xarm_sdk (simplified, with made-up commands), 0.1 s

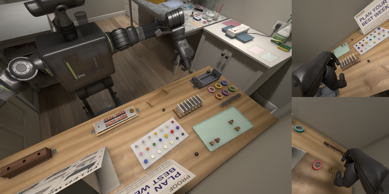R 502 -663 111, -1 1 -100, 98 -20 -1, 21, tips 16 21 106, 17 72 107, 6 44 74, -10 40 67, -21 39 59. L 321 398 242, 1 0 -100, -100 0 -1, 17, tips 17 -24 107, 17 -69 107, 6 -44 74, -10 -40 66, -21 -39 59. Base. Camera 661 -32 694, -49 33 -81, 55 84 0
right.set_servo_cartesian([501.7, -662.7, 111.5, -179.3, -0.4, 78.4])
right.set_gripper_position(190)
right.move_thumb(16.4, 21.5, 106.4)
right.move_index(16.9, 72.1, 107.4)
right.move_middle(6.1, 43.7, 74.1)
right.move_ring(-9.8, 40.4, 66.5)
right.move_little(-20.8, 39.2, 59.2)
left.set_servo_cartesian([321.4, 397.5, 241.6, -179.7, -0.1, -90.1])
left.set_gripper_position(152)
left.move_thumb(17.0, -24.5, 106.6)
left.move_index(17.0, -69.4, 107.4)
left.move_middle(6.5, -43.9, 73.8)
left.move_ring(-9.6, -40.3, 65.9)
left.move_little(-21.4, -38.9, 59.4)
base.move(0.0, 0.0, 0.0)

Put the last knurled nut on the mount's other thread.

right.set_servo_cartesian([509.7, -673.9, 52.5, -179.8, 0.2, 77.9])
right.set_gripper_position(188)
right.move_thumb(16.6, 21.6, 105.8)
right.move_index(16.2, 72.0, 107.5)
right.move_middle(6.1, 43.7, 74.2)
right.move_ring(-9.9, 40.4, 66.7)
right.move_little(-20.5, 39.2, 59.1)
left.set_servo_cartesian([321.4, 397.4, 241.4, -179.7, -0.2, -90.1])
left.set_gripper_position(156)
left.move_thumb(16.4, -24.3, 106.6)
left.move_index(16.7, -69.2, 107.3)
left.move_middle(6.5, -44.0, 73.4)
left.move_ring(-9.7, -40.2, 65.3)
left.move_little(-21.2, -38.8, 59.4)
base.move(0.1, -0.1, 0.0)
